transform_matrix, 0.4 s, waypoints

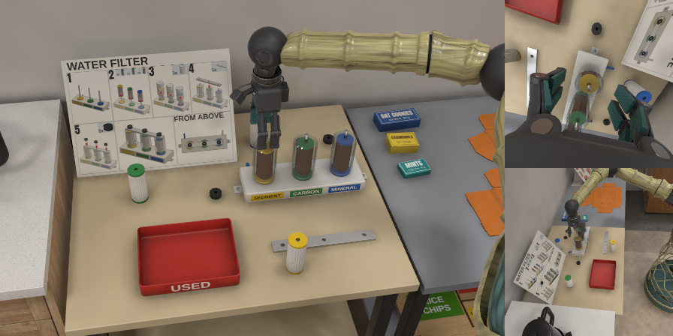R 785 -456 194, 0 0 -100, 75 -66 0, 83. Camera 135 426 1132, 44 -57 -70, -78 -63 2
matrix: 0.664 0.747 -0.004 0.785 0.747 -0.664 0.002 -0.456 -0.001 -0.005 -1.000 0.194; gripper: 0.083

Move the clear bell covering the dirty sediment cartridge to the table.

matrix: 0.665 0.747 -0.006 0.783 0.747 -0.665 0.002 -0.461 -0.002 -0.006 -1.000 0.123
